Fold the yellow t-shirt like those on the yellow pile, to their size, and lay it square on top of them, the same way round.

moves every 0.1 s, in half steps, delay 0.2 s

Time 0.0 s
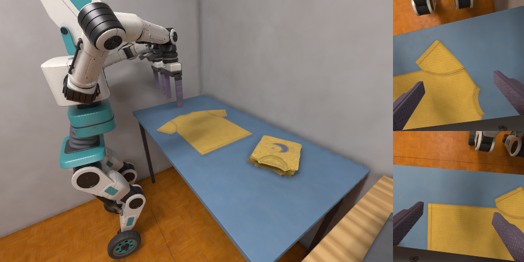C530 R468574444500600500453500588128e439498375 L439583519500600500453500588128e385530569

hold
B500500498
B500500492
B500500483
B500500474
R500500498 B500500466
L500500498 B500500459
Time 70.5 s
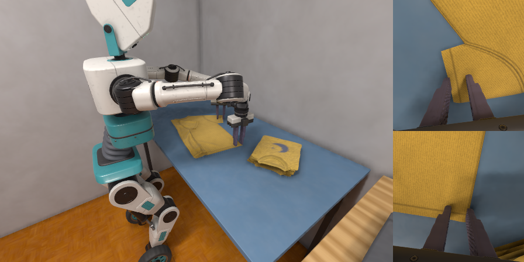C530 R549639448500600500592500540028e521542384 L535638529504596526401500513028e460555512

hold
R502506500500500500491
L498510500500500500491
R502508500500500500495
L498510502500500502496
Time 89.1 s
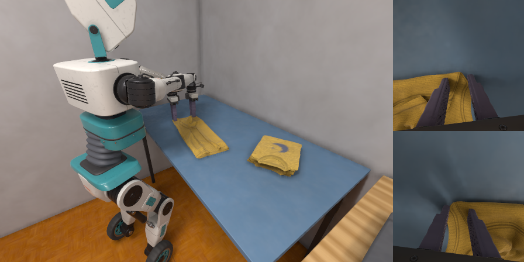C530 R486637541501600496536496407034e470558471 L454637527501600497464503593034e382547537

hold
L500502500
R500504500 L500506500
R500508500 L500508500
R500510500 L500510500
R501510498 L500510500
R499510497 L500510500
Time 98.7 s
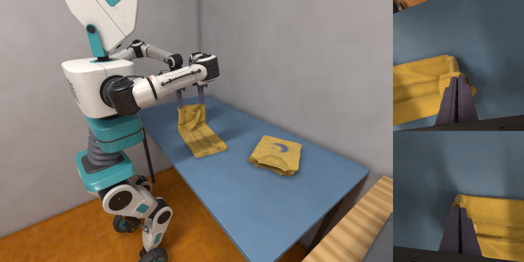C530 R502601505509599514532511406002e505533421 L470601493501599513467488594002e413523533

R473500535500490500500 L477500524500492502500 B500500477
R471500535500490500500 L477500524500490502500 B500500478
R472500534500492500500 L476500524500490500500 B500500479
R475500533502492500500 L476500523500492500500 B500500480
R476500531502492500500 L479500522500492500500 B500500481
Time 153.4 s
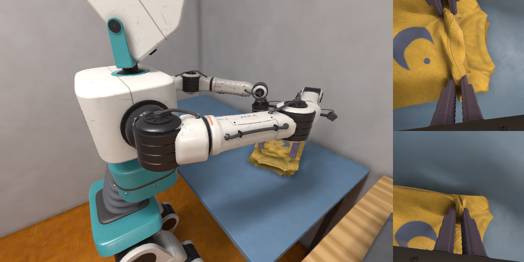C530 R598624401499600499444499417011e552550342 L570624419514598489443499418010e489552448

R498486498498502502500 L498488496498500502500
R498488496 L498488496
R496490496498500502500 L496488496498500502500
R497492494 L495490493
R495492491496500502500 L495494491498500502500
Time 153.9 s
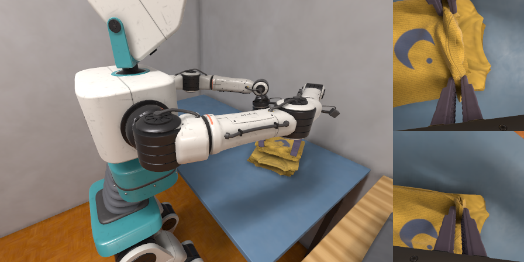C530 R597620399498600497443497418011e552548342 L569620418512598487443496418010e489551448

R493494489 L495496491
R493496491 L495496491498500502500
R497498492498500502500 L495496493
R497498494 L495498493
hold
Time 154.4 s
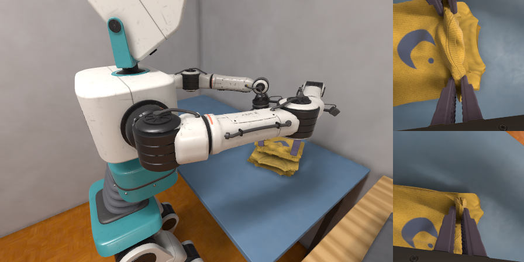C530 R596619397497600496443495418011e553548340 L568619416511598486444495418010e489550448

hold
hold
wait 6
R498502500 L500502498
R496506500500500498500 L500504498
R498508498 L498508498
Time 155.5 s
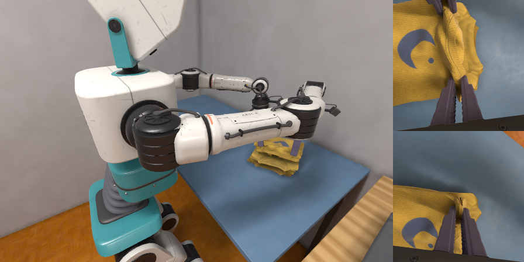C530 R595618397497600495444494418011e553548340 L568619416511598486443495418010e488550448

R498510498 L498510496
R498510498 L498510498
R498512498 L498510500
R500510500 L500510502
R502510502 L502510502
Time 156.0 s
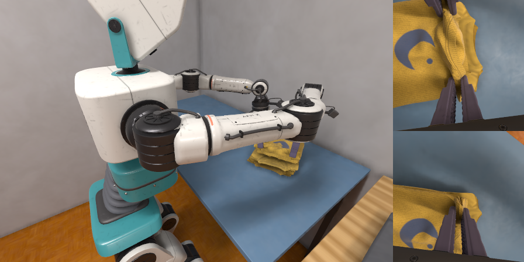C530 R595621396498600495444495418011e553549338 L567621415511598486444495418010e488552449

R502508504 L502508502
R504508504 L502508504
R504508504 L503510506
R503508506 L505510507
R505508509 L505508507
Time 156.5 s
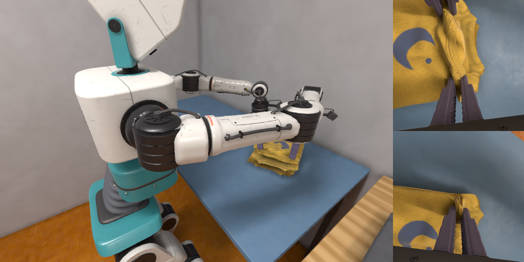C530 R595623397497600495444495418011e552550340 L568623416511598486443495418010e488553448

R505508509 L505508509
R507510507 L505510509
R507510507 L507508509500498500500
R505508507 L505508509
R503506506 L503508508
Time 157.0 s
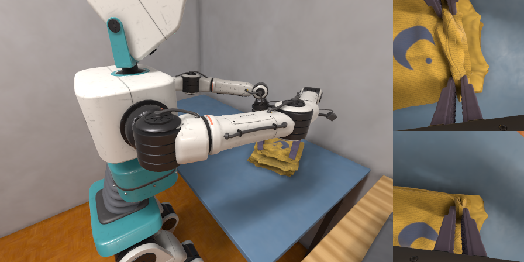C530 R596625399497600495444494418011e551551345 L569625417511598486443494418010e489554446

R504506504 L503506506500500500500
hold
hold
hold
hold
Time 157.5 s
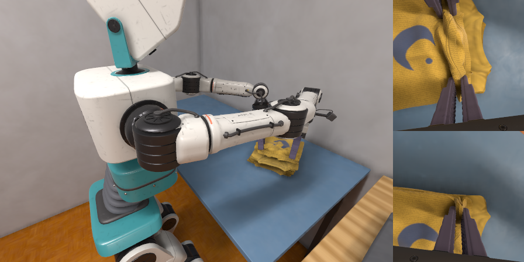C530 R597625400497600495444494418011e550551347 L569625418511598485444494418010e489554446

R504500500504500498500 L501502506504500500500
R504494500506500497500 L503496508506500499500
R506488503508500497500 L503488508508498497500
R507480507509500495500 L503480510511498495500
R507472511511500493500 L505474511511500493500
R507468511513500491500 L509468513513500491500
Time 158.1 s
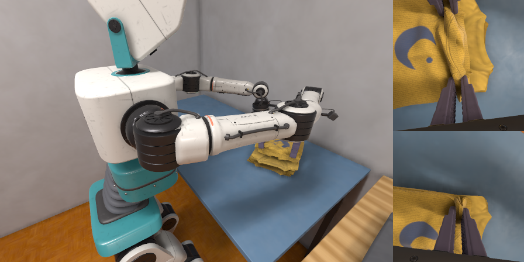C530 R598622401501600501444502417011e552550341 L570622420515599492444501417010e489552448

R509466513515500491500 L511464515515500491500
R510464517515500491500 L510464517515500491500
R512464519515500489500 L512466519515500489500
R514464521517500488500e505480470 L514464521517500490500
R516464522519500490500e505486470 L516464522517500490500
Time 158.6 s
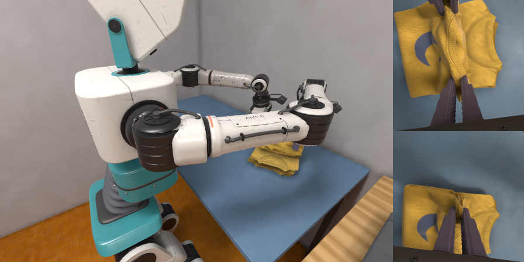C530 R600613405509599513444516418011e555546332 L573613424523597504445516418010e488545450

R518466524517500490500e502494478 L516466522517502488500
R518468526517500488500e504496482 L518468526517500488500
R518466528517500488500e503492486 L520466528517500490500
R520468528517500490500 L520468528517500490500
R520472528517500490500 L520472528517500488500
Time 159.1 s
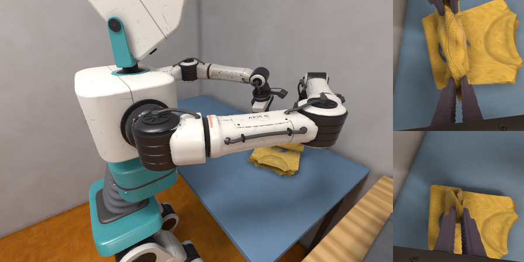C530 R605604411520594529447535422010e555543326 L578604431533593519447534422010e488539450

R521472530517500488500 L519472530517500488500
R521472530517500488500 L519474530515500489500
R521476530515500489500 L521476530515500491500
R521478530515500491500 L521478530515500491500
R519480532515500491500 L521480530515500491500
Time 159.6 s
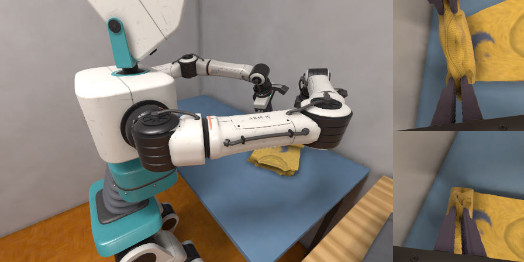C530 R611596419528586542451551429010e556543325 L583597439541585532451550428010e487535450

R517484530513500491500 L519482530513500491500
R518488526509500493500 L516486526511500493500
R516490522509500495500 L514492523507500495500
R511494515507500495500 L510494517505502494500
R507496511504500496500 L507498511504502496500
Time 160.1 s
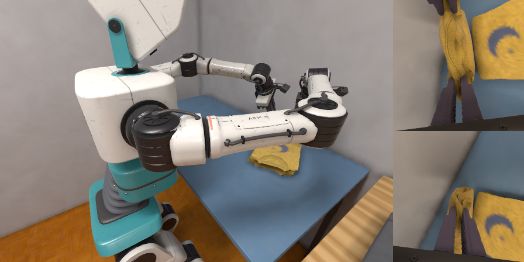C530 R615592427533580550455560434010e555544328 L588592446547579540455560434009e487534449

R503500506 L504500504
R500504500 L500504498
R498508496 L496508496
R497510494 L495512493
R495514491498500500500 L495514491498498502500
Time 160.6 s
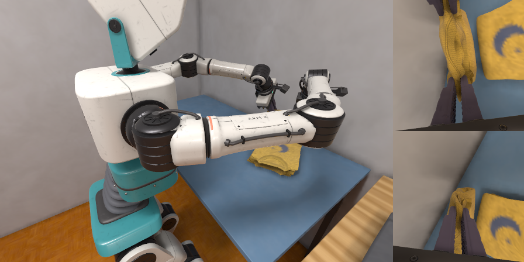C530 R616593428535578552456562435010e555545328 L588593447548577541455562435009e487535450

R493518487498500502500 L493516489
R491520485496500504500 L491518487498500502500
R489520485496500504500 L489518487496500504500
R489518485494500503500 L489518485494500503500
R488518483494500503500 L488518481494500503500
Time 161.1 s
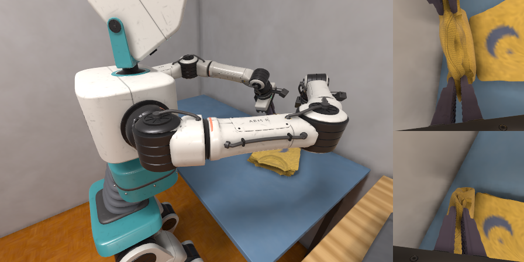C530 R614597424533581549455559433010e556546325 L586598444546580539455559433009e488536450

R488518481491500505500 L486520481491500505500
R488520479491500505500 L486520481491500507500
R486518481491500507500 L486520479489500507500
R486520479489500507500 L486518477489500507500
R486520479487500507500 L486518479489500507500
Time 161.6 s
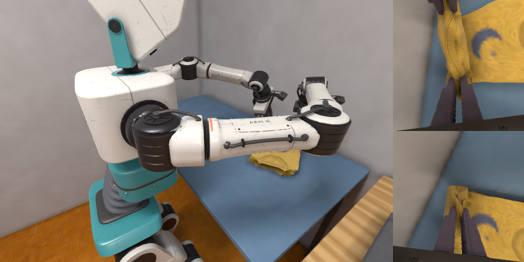C530 R610603419529586543452552429010e556546324 L583603439542585532452551429009e488538450

R486520479487500509500 L486520479487500509500
R486520479487500509500 L486520479487500509500
R486520479487500509500 L486520479487500509500
R486520479485500509500 L484520478485500509500
R486520479485500511500 L484520478485500511500
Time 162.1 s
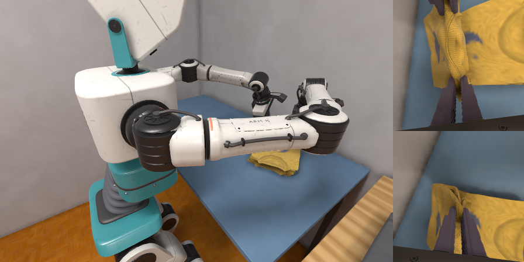C530 R607608413522592533448539424010e556546325 L579608433535591523448539424009e488541450

R486520481483500510500 L486520481485500511500
R486520479483500510500 L488518479483500510500
R488518481483500510500 L488518481483500510500
R488518483485500511500 L488520483485500511500
R487520485485500511500 L488518483485500511500
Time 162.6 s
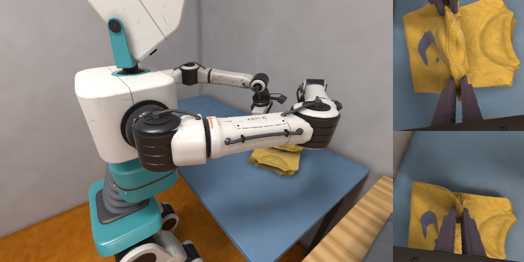C530 R603613408513597519445523419010e555546331 L575613427526596509446522419009e488545450

R489518485485500509500 L489516485485500509500
R491514487487500507500 L493514489487500507500
R493510489489500507500 L493512491491500507500
R497508492491500505500 L495508493493500505500
R496506496494500503500 L496506496496500504500
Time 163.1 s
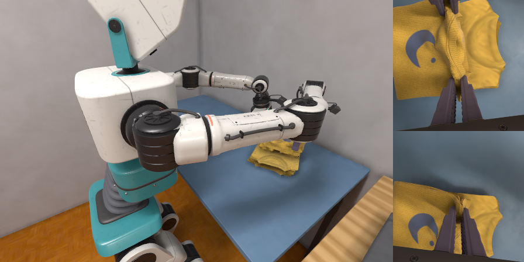C530 R600618404505600507444509418010e553547339 L573618424519598497444508417009e489548448

hold
hold
hold
hold
hold
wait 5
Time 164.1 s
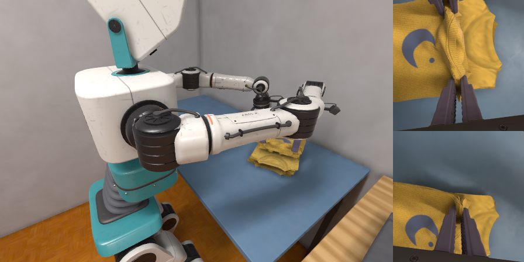C530 R600618404503600505444506417010e552548341 L572619423517598495444506417009e489549448

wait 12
R498502498498500502500 L498500498496502502500
L496500496
R496502498496500502500 L496500496496500502500
R494500495496500504500 L497500494496500502500
R494498495496500504500 L494500495496500502500
R494500495496500502500 L494500495496500504500
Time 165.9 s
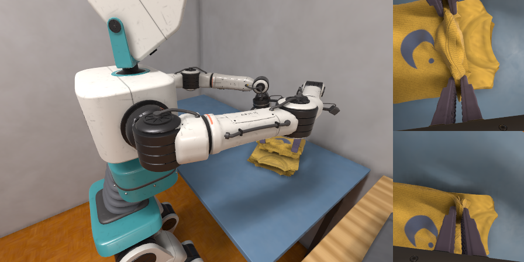C530 R599619403501600502444503417010e552548342 L572619422516598492443503418009e489549448

R494500495496500502500 L496500496
R496500496 L496500496498500502500
R498502496 L496504496
R498506498 L498506498
R498510498 L498510498
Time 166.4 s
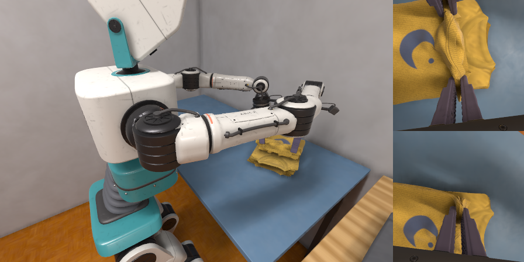C530 R598619402500600501444501417010e552548343 L571619421515598490443500418009e489550448

R498510498 L498512498
R498512498 L498512498
R500512498 L500510500
R502510500 L502510502
R502508502 L502510504
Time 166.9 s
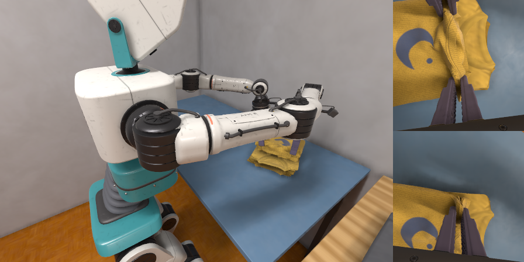C530 R598622402500600501444501417010e552549342 L570622421515598490444500417009e488551448

R502510504 L502510504
R503510506 L504508504
R505510507 L504508504
R505508507 L505510507
R505508509 L505510509
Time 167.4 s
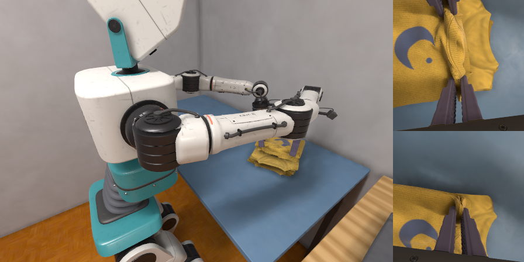C530 R599624403500600501444500417010e551550345 L571624422514598490443500418009e489552447

R507510509 L505510509
R507510507 L505510509
R505510507 L505508509
L505508507
hold
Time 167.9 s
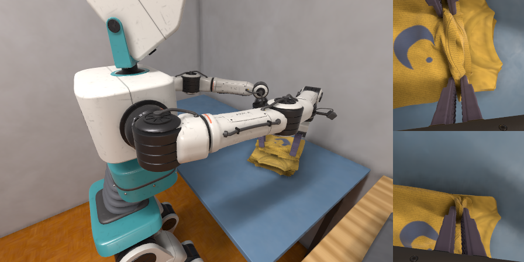C530 R599625404500600500444500417010e549551350 L572625423515598490443500418009e489553446

hold
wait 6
R504508502500500500540 L502508504500500500540
R502506500500500500540 L500506502500500500540
R498506496500500500540 L498506498502500500540
R493504485500500500540 L491506487502498500540
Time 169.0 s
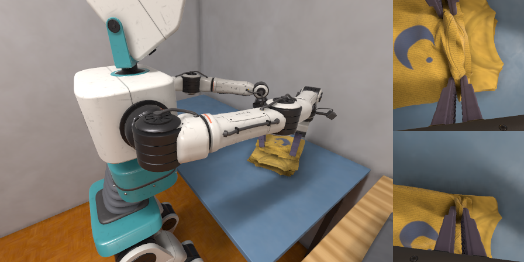C530 R599625405500600500444500417010e549551350 L572625423515598489443500418009e489553446

R484504474500500500540 L484502474500498500535
R481502468500500498538 L480500472500500500500
R481500470 L481500470
R486500479 L486500481
R491500489 L493502489
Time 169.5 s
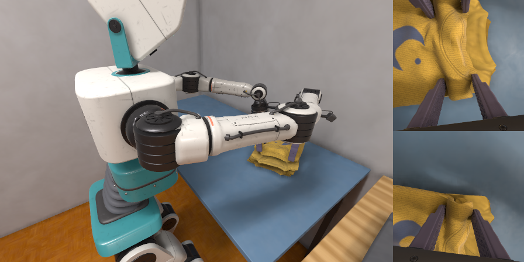C530 R596625399501600500444501417050e554551336 L569625418515598490444501417064e488553450

L496504496
R498502498500500502500 L498504496
L500504498
R500502500
hold
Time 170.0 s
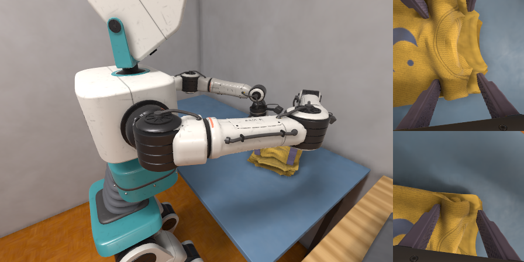C530 R595625397500600500444500417068e554550334 L567626416515598490444500417068e488553450

hold
R502500502500500500497 L500496502500500502497
R504498504 L502492504
R505496507 L503492508
R505496509 L505496511
